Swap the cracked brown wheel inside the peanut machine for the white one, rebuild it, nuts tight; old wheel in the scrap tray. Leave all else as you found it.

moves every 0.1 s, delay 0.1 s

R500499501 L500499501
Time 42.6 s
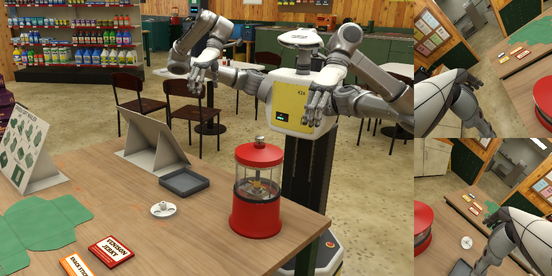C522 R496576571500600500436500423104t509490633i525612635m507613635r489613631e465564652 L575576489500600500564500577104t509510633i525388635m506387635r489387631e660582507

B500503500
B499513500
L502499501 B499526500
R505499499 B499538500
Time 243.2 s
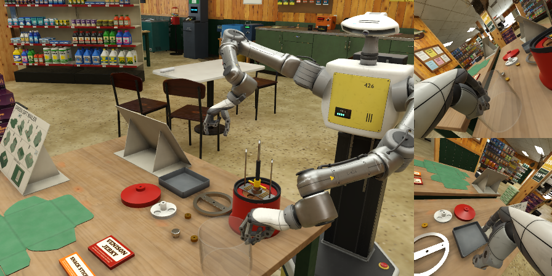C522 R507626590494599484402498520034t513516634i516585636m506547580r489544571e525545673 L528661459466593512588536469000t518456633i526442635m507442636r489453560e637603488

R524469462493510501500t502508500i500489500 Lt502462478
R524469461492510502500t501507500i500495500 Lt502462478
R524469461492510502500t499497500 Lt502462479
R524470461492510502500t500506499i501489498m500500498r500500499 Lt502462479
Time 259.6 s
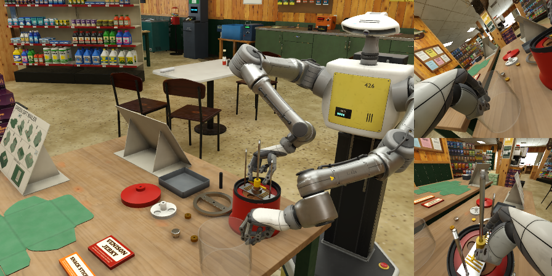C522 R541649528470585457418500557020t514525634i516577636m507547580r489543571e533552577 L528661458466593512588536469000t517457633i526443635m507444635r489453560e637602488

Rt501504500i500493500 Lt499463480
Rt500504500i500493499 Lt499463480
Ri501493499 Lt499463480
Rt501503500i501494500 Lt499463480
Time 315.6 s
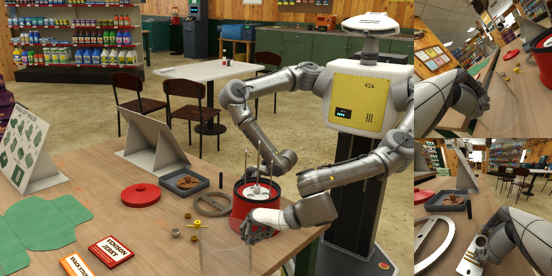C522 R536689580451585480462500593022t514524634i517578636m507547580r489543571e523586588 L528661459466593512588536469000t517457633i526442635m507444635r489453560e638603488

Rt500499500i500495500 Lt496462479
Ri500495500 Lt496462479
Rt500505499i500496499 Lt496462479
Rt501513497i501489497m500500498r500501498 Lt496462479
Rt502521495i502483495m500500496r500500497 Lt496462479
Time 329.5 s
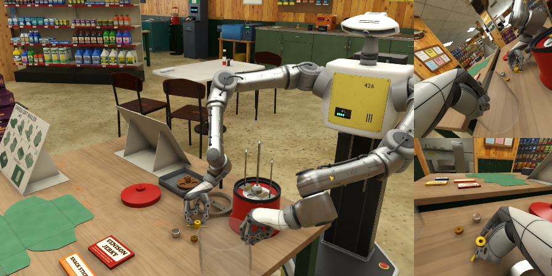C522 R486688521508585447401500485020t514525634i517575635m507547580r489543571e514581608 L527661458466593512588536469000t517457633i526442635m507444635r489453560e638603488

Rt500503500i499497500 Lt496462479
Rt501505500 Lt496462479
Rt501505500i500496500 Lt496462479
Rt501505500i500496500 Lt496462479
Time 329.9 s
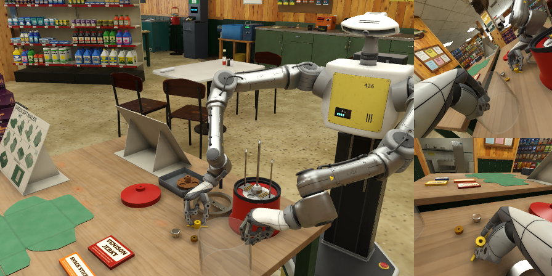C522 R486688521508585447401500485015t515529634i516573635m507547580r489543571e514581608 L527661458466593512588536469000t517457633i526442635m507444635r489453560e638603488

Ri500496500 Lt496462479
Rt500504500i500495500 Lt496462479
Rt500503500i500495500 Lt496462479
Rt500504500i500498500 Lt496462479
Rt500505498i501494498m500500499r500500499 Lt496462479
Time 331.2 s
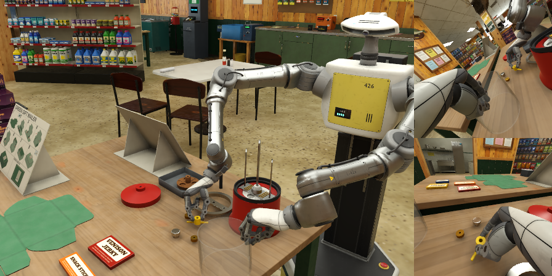C522 R487682521507585447401500486007t516534634i517567635m507547574r489543565e514577609 L527661459466593512588536469000t517457633i526442635m507444635r489453560e638603488

R511447502500507500500t501517495m500500497r500501497 Lt496462479
R515445502501510500500t501517495m500500497e504463504 Lt496462479
R516444502501511500500t501517495m500501497r500501498e506463502 Lt496462479
R516444501500511500500t501517495e507465502 Lt496462479
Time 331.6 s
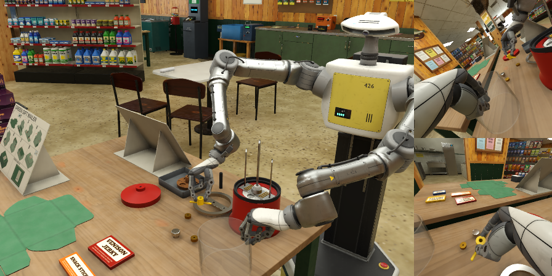C522 R491658522500585447400500499008t516534634i517568635m507547569r489545561e515558613 L527661459466593512588536469000t517457633i526442635m507444635r489453560e638603488

R516444502500510500500t501517495r500502499e508466502 Lt496462479
R516444502501510500500t501517494m500501499 Lt496462479
R516444502501511500500t501517494 Lt496462479
R517444501501511499500t501517495 Lt496462479
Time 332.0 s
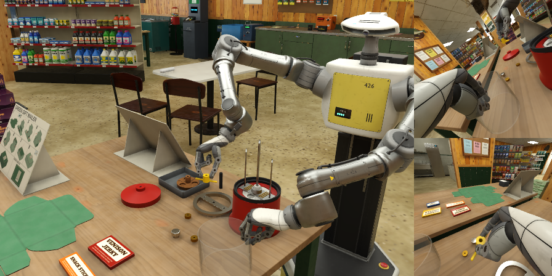C522 R497635522492585447401499514008t516534634i517568635m507549568r489547560e518544616 L527661459466593512588536469000t517457633i526442635m507444635r489453560e637602488

R516444501500511499500t501517495 Lt496462479
R517444501500511500500t501517495e513472497 Lt496462479
R521445502500512500500t502517495 Lt496462479
R529451503501512500500t502517495 Lt496462479
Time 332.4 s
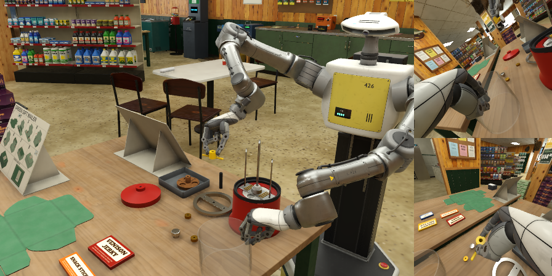C522 R503613523484584449404500530008t516534634i517568635m507549568r489547560e523532617 L527661459466593512588536469000t517457633i526442635m507444635r489453560e637602488

R540462504501513500500t502517495 Lt496462479
R549475505501513500500t502517494 Lt496462479
R555487506501512500500t502517494 Lt496462479
R557495507501511500500t502517494e520488465 Lt496462479
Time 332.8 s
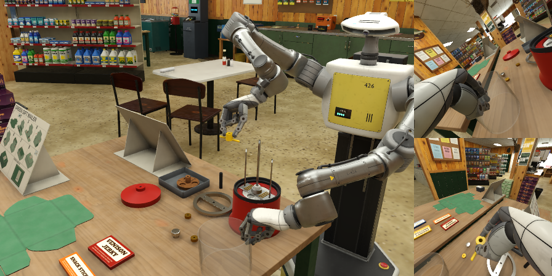C522 R520602525476585453411500546008t516534634i517568635m507549568r489547560e530524610 L528661459466593512588536469000t517457633i526442635m507444635r489453560e637602488

R555498507500511500500t501517495e521490463 Lt496462479
R548499506500510500500t501517495e519494466 Lt496462479
R535500504501507500500t501517495 Lt496462479
R522500503501504500500t502517495 Lt496462479
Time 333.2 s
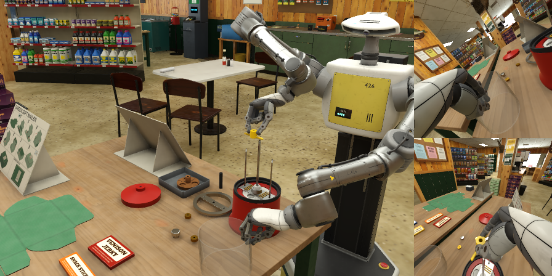C522 R539602528469584456418500557008t516534634i517568635m507549568r489547560e537520598 L528661458466593512588536469000t517457633i526442635m507444635r489453560e637603488

Rt502517495 Lt496462479
Rt502517495 Lt496462479
R501499501t502517495 Lt496462479
Rt502517494 Lt496462479
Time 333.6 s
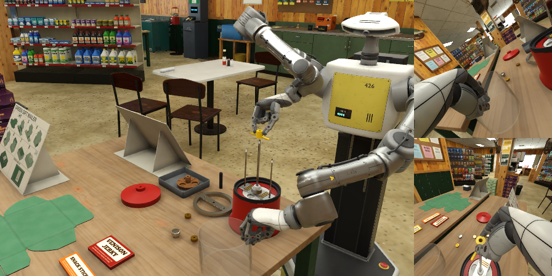C522 R541602528469585457419500558008t516534634i517568635m507549568r489547560e538520596 L528661459466593512588536469000t517457633i526442635m507444635r489453560e638603488

Rt502517494 Lt496462479
Rt502517495 Lt496462479
Rt502517495 Lt496462479
Rt502517495 Lt496462479
R501500501500500499500t502517495 Lt496462479
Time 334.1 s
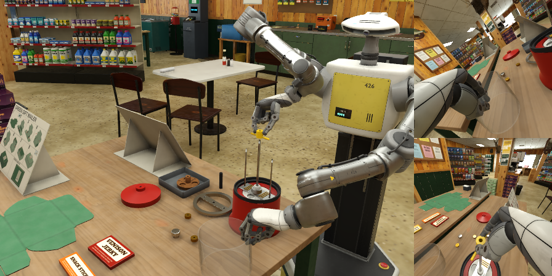C522 R541602528469585457419499558008t516534634i517568635m507549568r489547560e538520596 L528661458466593512588536469000t517457633i526442635m507444635r489453560e638603488

R501502501t502517495 Lt496462479
R502504501500500499500t502517495 Lt496462479
R502504501t502517494 Lt496462479
R502504501t502517494 Lt496462479
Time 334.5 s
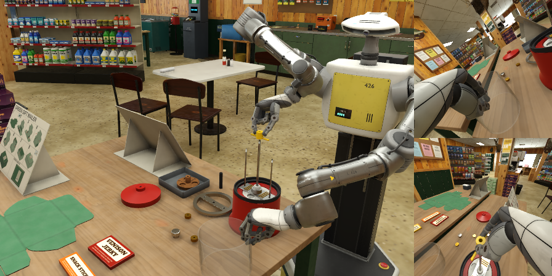C522 R541603528470585457419501558008t516534634i517568635m507549568r489547560e538521596 L528661458466593512588536469000t517457633i526442635m507444635r489453560e638603488

R501505501t502517494 Lt496462479
R501505501t502517495 Lt496462479
R501504501t502517495 Lt496462479
R502503501t502517495 Lt496462479
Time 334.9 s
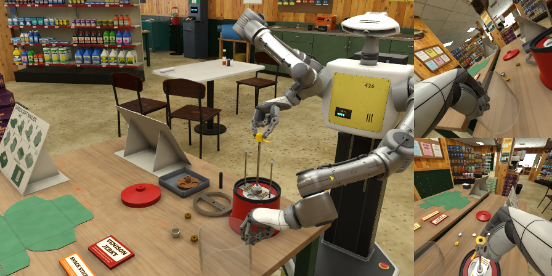C522 R541605528470585457419501558008t516534634i517568635m507549568r489547560e537522595 L528661458466593512588536469000t517457633i526442635m507444635r489453560e638603488

Rt502517495 Lt496462479
Rt502517495 Lt496462479
R501499500t502517495 Lt496462479
Rt502517495 Lt496462479m498522485
R501504501t502517494 Lt496462479
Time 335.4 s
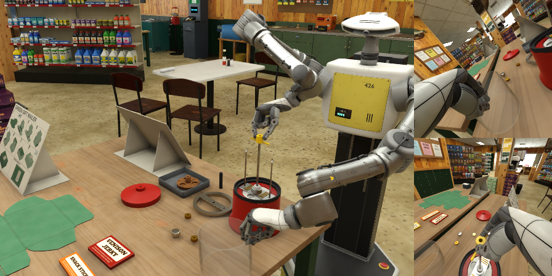C522 R541606528470585457419501558008t516534634i517568635m507549568r489547560e537523594 L528661458466593512588536469000t517457633i526442635m507444635r489453560e638603488

R501514501t502517494 Lt496462479
R501527501t502517494 Lt496462479
R501538501t502517495 Lt496462479
R501545501t502517495 Lt496462479
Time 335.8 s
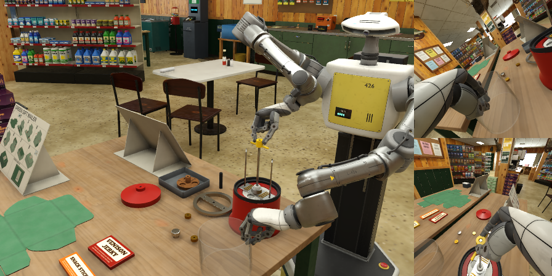C522 R541614528470585457419501558008t516534634i517568635m507549568r489547560e536528590 L528661458466593512588536469000t517457633i526442635m507444635r489453560e638603488

R501548501t502517495e498529477 Lt496462479
R501548501499500500500t502517495 Lt496462479
R502547501t502517495 Lt496462479
R502543501t502517495 Lt496462479
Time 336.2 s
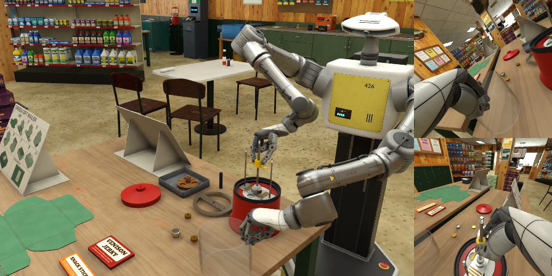C522 R541634528470585457419501558008t516534634i517568635m507549568r489547560e535541581 L528661458466593512588536469000t517457633i526442635m507444635r489453560e638603488

R501534501t502517495 Lt496462479
R501524501t502517495 Lt496462479
R501514501t502517495 Lt496462479
R501508501t502517494 Lt496462479
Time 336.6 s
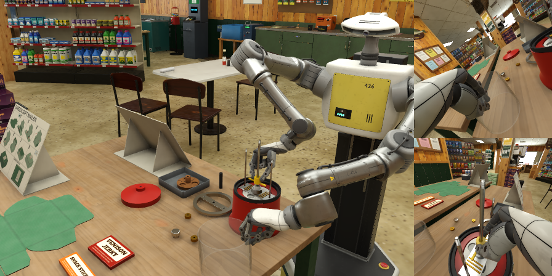C522 R541648528470585457419501558008t516534634i517568635m507549568r489547560e535549576 L527661458466593512588536469000t517457633i526442635m506444635r489453560e638603488

Rt502517494 Lt496462479
R501500501t502517494 Lt496462479
Rt502517495 Lt496462479
Rt502517495 Lt496462479
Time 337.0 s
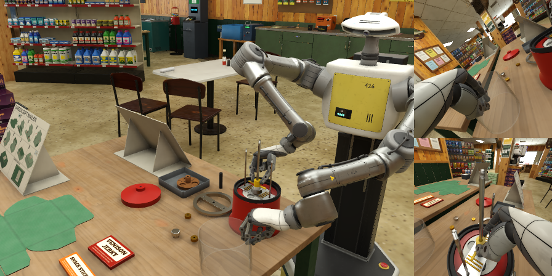C522 R541649528470585457419501558008t516534634i517568635m507549568r489547560e535550576 L528661458466593512588536469000t517457633i526442635m506444635r489453560e638603488

Rt501509497i502490497 Lt496462479
Rt500501500i500499500 Lt496462479
Rt500499500i500501500 Lt496462479
Lt496462479
Rt500500499i500501500 Lt496462479
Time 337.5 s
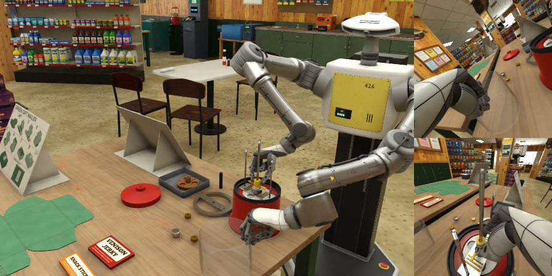C522 R541649528470585457419501558011t516532634i517569635m507549568r489547560e535550576 L528661458466593512588536469000t517457633i526442635m506444635r489453560e638603488

Rt500499500i500501500 Lt496462479
Rt500496500i500505500 Lt496462479
Rt499492500i500507500m500499505r500498505 Lt496462479
Rm500498508 Lt496462479
Rt499496500i499503500m500499509r500499506 Lt496462479
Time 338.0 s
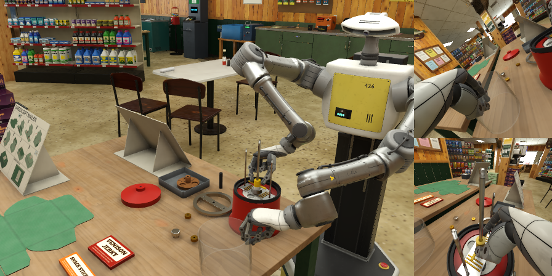C522 R541649528470585457419501558019t515527634i517575635m507548570r489545563e535550576 L528661458466593512588536469000t517457633i526442635m506444635r489453560e638603488

Rm499500506r500499506 Lt496462479
Rm499500505r500499505 Lt496462479
R501494501m500500502r500499504 Lt496462479
R501485501m500500502 Lt496462479
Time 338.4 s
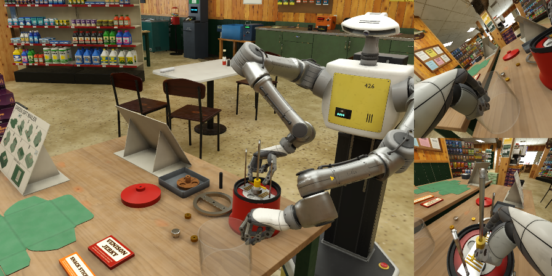C522 R541649528470585457419501558022t514524634i516577635m507547579r489544570e535550576 L528661458466593512588536469000t517457633i526442635m506444635r489453560e638603488

R501472501 Lt496462479
R501460501 Lt496462479
R501450501e502466518 Lt496462479
R501445501e504464521 Lt496462479
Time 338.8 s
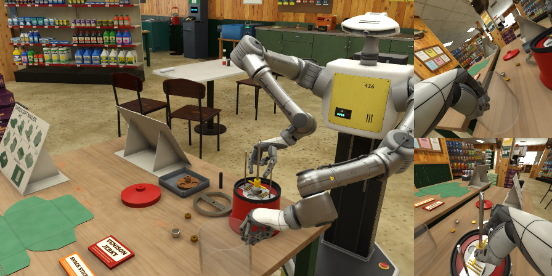C522 R541637528470585457419501558022t514524634i516577635m507547580r489544571e535539582 L528661458466593512588536469000t517457633i526442635m506444635r489453560e638603488

R501443500e504466523 Lt496462479
R501444500e503470524 Lt496462479
R501449500e504474521 Lt496462479
R501458501e504480517 Lt496462479
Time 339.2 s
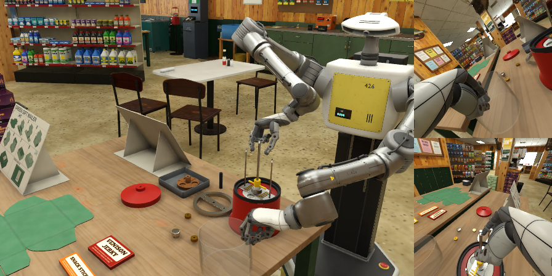C522 R541614528470585457419501558022t514524634i516577635m507547580r489544571e537525592 L528661458466593512588536469000t517457633i526442635m506444635r489453560e638603488

R499471506 Lt496462479
R495485516 Lt496462479
R490496530500501500500 Lt496462479
R485499542 Lt496462479
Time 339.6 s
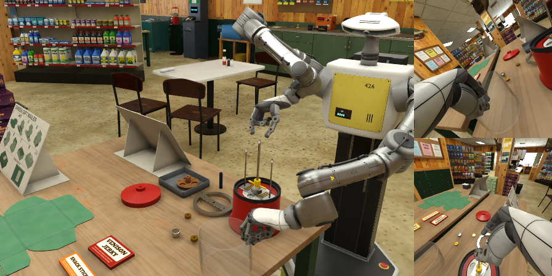C522 R540604532470585457419501558022t514524634i516577635m507547580r489544571e535521602 L528661458466593512588536469000t517457633i526442635m506444635r489453560e638603488

R483499550500502500500 Lt496462479
R482500552 Lt496462479
R483505552501502500500e487504546 Lt496462479
R483513549501502501500e488508541 Lt496462479
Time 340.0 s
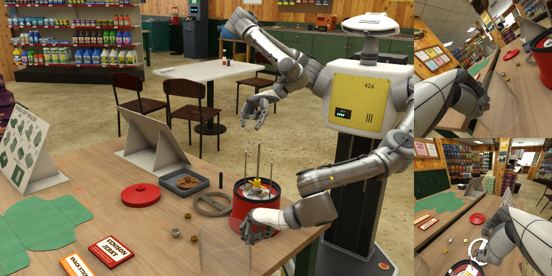C522 R533604552470585457420502559022t514524634i516577635m507547580r489544571e529522622 L528661459466593512588536469000t517457633i526442635m506444635r489453560e638603488

R485524545501503501500e487514531 Lt496462479
R487535539e486521519 Lt496462479
R490542533501502500500e486523509 Lt496462479
R491545529500502500500e487525502 Lt496462479
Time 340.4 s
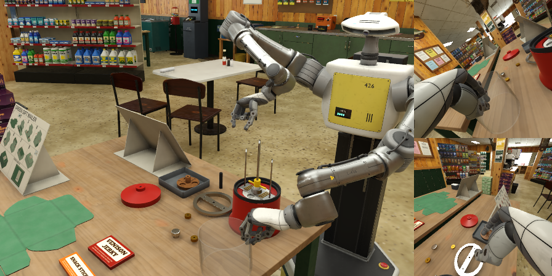C522 R526616570468585458421501561022t514524634i516577635m507547580r489544571e524529632 L528661459466593512588536469000t517457633i526442635m506444635r489453560e637602488

R492545528500502500500 Lt496462479
R492545528501502500500 Lt496462479
R492546528501502501500 Lt496462479
R492546527500502501500 Lt496462479
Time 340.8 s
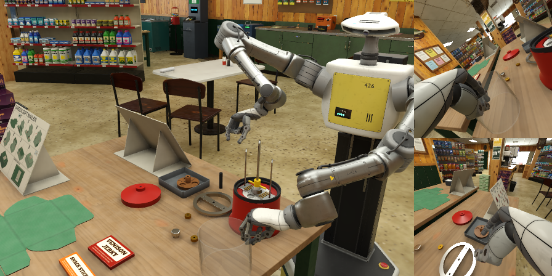C522 R522635581467585459423501563022t514524634i516577635m507547580r489544571e518540633 L528661459466593512588536469000t517457633i526442635m506444635r489453560e637603488

R493546527500502500500e490531496 Lt496462479
R492546528500502500500 Lt496462479
R493545525 Lt496462479
R495545520 Lt496462479
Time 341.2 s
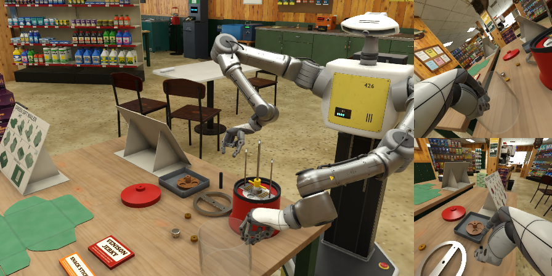C522 R518655592466585459424501565022t514524634i516577635m507547580r489544571e514553633 L527661459466593512588536469000t517457633i526442635m506444635r489453560e638603488

R497540513501501500500 Lt496462479
R500529506e496523486 Lt496462479
R501517502500501500500e498513488 Lt496462479
Lt496462479
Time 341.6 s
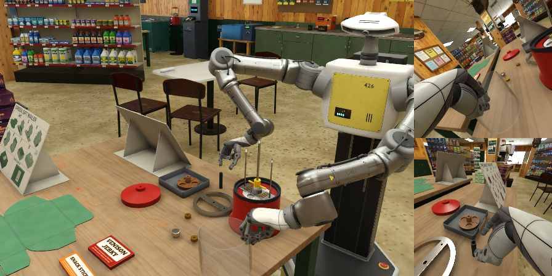C522 R516670597466585460425500566022t514524634i516577635m507547580r489544571e512564629 L527661459466593512588536469000t517457633i526442635m506444635r489453560e638603488

R502501501 Lt496462479
R502499501 Lt496462479
Lt496462479
Lt496462479
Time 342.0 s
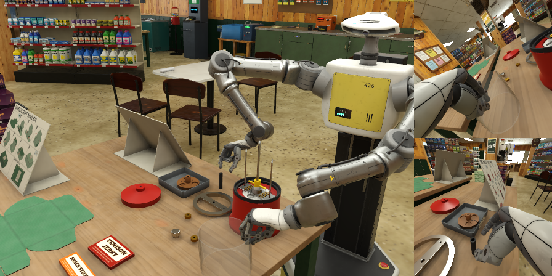C522 R516671597465585460425501566022t514524634i516577635m507547580r489544571e512564629 L528661459466593512588536469000t517457633i526442635m506444635r489453560e637603488

Lt496462479
Lt496462479
Lt496462479
R500502500t500502500i500497500 Lt496462479
R498509499t500501500i500498500 Lt496462479
R496516498t500507499i501492499m500500499r500500499 Lt496462479
R494521497500500501500t500501501i500498500m500500501r500499500 Lt496462479
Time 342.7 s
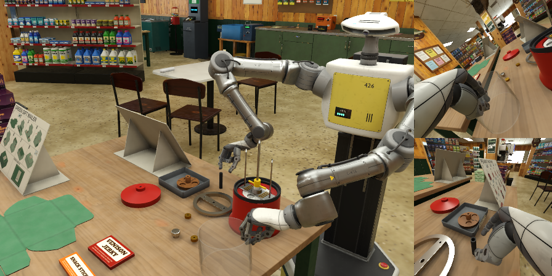C522 R516674596465585460425501566020t514525634i516575635m507547580r489544571e512567627 L528661459466593512588536469000t517457633i526442635m506444635r489453560e637602488

R493521496t500502500i500497499 Lt496462479
R494519494t500508498i501492498m500500498r500500498 Lt496462479
R495515494t500499500i500501500m500500501r500501500 Lt496462479
R497510495m500500501r500500501 Lt496462479
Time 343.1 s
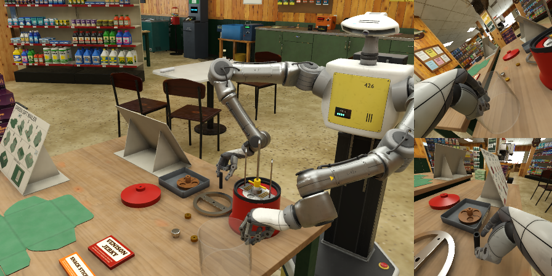C522 R512683594465585460425500566010t516532633i517568634m507547579r489543570e511574624 L527661459466593512588536469000t517457633i526442635m506444635r489453560e637602488

R498506497t499495501 Lt496462479
Lt496462479
Lt496462479
Lt496462479
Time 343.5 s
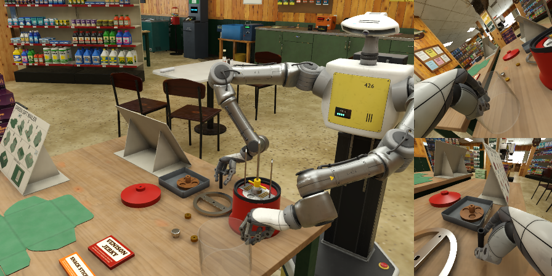C522 R511685593465585460425500566017t515527634i517573635m507547581r489543572e511575623 L528661459466593512588536469000t517457633i526442635m506444635r489453560e637602488

Lt496462479
Rt500503500i499499500 Lt496462479
Rt501504500i500497500 Lt496462479
Lt496462479
Rt501503500i500496500 Lt496462479
Rt501503500i500497500 Lt496462479
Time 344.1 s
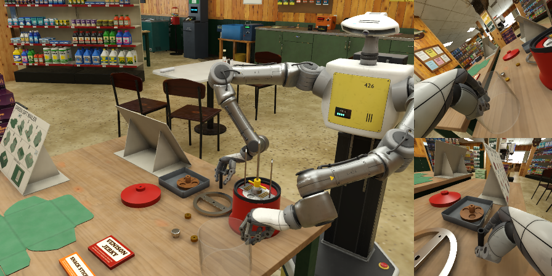C522 R511685593465585460425500566012t515531634i517571635m507547580r489543572e511575623 L528661459466593512588536469000t517457633i526442635m506444635r489453560e637602488

Ri500497500 Lt496462479
Rt500503500i500496500 Lt496462479
Lt496462479
Rt500503500i500496500 Lt496462479
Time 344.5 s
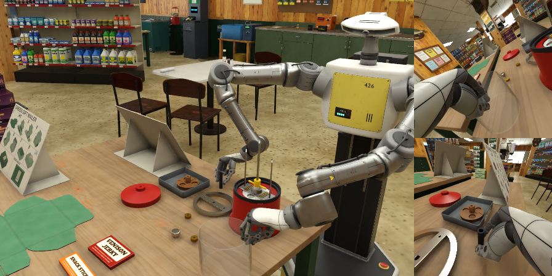C522 R511685593465585460425500566008t516534634i517568635m507547580r489543572e511575623 L527661459466593512588536469000t517457633i526442635m506444635r489453560e637602488

Ri500496500 Lt496462479
Rt500503500i500496500 Lt496462479
Rt499498500 Lt496462479
Rt500505499i501495498m500500499r500501499 Lt496462479
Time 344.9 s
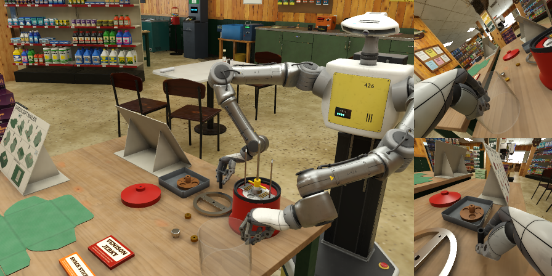C522 R511685593465585460425500566003t516536634i517564636m507547581r489543572e511575623 L528661459466593512588536469000t517457633i526442635m506444635r489453560e637602488

Rt501512496i502488495m500500497r500500497 Lt496462479
Rt502519494i503485494m500500496 Lt496462479
Rt502518494r500500497 Lt496462479
R502495500t502518494m500500497r500500497 Lt496462479
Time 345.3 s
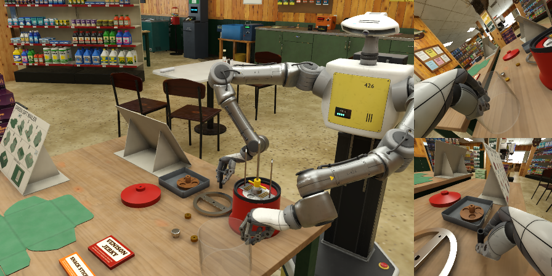C522 R511685593465585460425500566001t516537634i518561635m507547577r489543569e511575623 L527661459466593512588536469000t517457633i526442635m506444635r489453560e637602488

R502488500t501517494i502485494m500500497r500500497 Lt496462479
R502477499t502517494m500500497r500500497 Lt496462479
R502464498t502516494m500500497r500500497e502470508 Lt496462479
R504455493t501516494m500500497r500501497 Lt496462479
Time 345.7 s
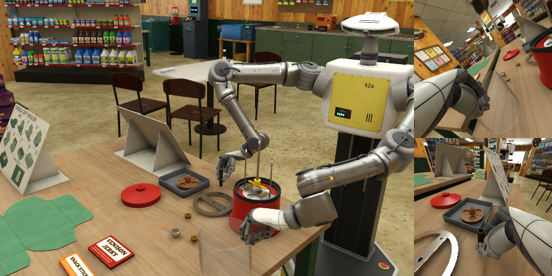C522 R512679593465585460425500566001t516537634i517562635m507547574r489543565e512568626 L527661459466593512588536469000t517457633i526442635m506444635r489453560e638603488

R508451486t502516494m500500497r500501497 Lt496462479
R510451481t502516494m500500497 Lt496462479
R511451479t502516494m500500497r500501498e507466500 Lt496462479
R511450479500499500500t502516494m500501497e510466498 Lt496462479
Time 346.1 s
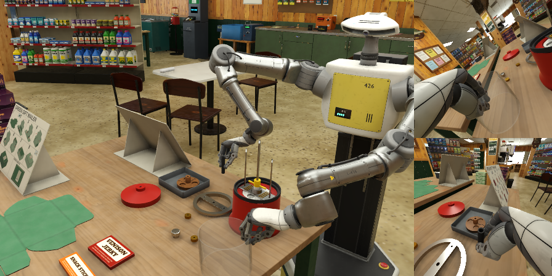C522 R514660587465585460425500566001t516537633i517562635m507547570r489544562e514553628 L528661459466593512588536469000t517457633i526442635m506444635r489453560e638603488

R511449478t502516495r500501499 Lt496462479
R511450478t502516495r500502499 Lt496462479
R511450479t502516495 Lt496462479
R511450479t502517494 Lt496462479
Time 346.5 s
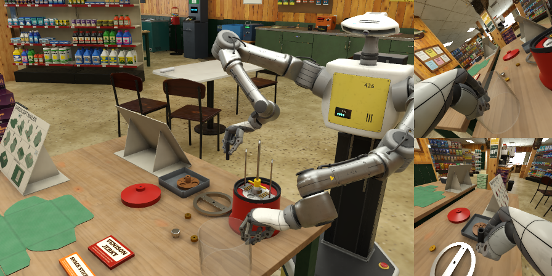C522 R518639578466585460424500565002t516537633i517562635m507548568r489546560e518540630 L528661459466593512588536469000t517457633i526442635m506444635r489453560e637603488

R511450478t502517494 Lt496462479
R511450478t502517494e513473498 Lt496462479
R511450478t502517494e514473498 Lt496462479
R512452477t502517494e514476495 Lt496462479
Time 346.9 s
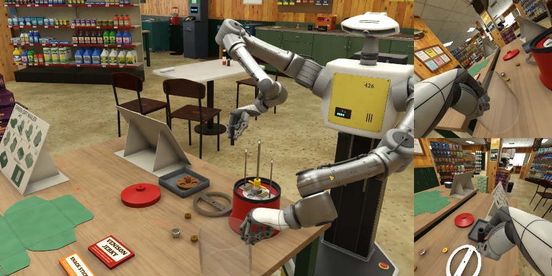C522 R522619570466585460424500565002t516537633i517562635m507548568r489547560e524528630 L527661459466593512588536469000t517457633i526442635m506444635r489453560e637602488

R513455474500499501500t502517494e513479489 Lt496462479
R516461468t502517494e513481478 Lt496462479
R519470461t502517494e514485465 Lt496462479
R522481455t502517494e514491455 Lt496462479
